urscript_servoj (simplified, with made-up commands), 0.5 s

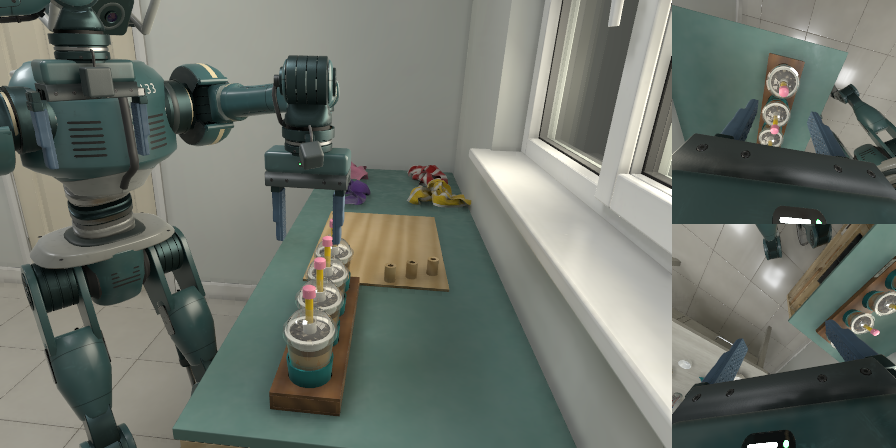R joints 123 38 -90 112 -58 99 -103, 350 -121 392, 0 0 -100, 0 100 0, 110. L joints 98 12 -86 59 -86 99 -6, 569 68 283, -1 0 -100, -80 -60 1, 70. Torso joints 410. Base. Camera 1018 -344 530, -65 67 -36, 72 70 1
right: servoj([2.1420, 0.6646, -1.5637, 1.9583, -1.0134, 1.7245, -1.8019])
right: rq_move(0)
left: servoj([1.7032, 0.2039, -1.5080, 1.0217, -1.5018, 1.7222, -0.1058])
left: rq_move(93)
set_torso([0.410])
set_base([0.000, 0.000, 0.0000])

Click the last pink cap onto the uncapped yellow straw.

halt
